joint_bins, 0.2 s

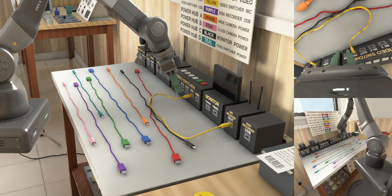R joints -15 42 90 -12 26 25, 641 70 87, 39 1 -92, -1 100 0, 21. Torso joints 430. Camera 549 -1052 534, -1 92 -40, 100 1 0

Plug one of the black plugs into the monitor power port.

129 127 132 111 134 169 48 128
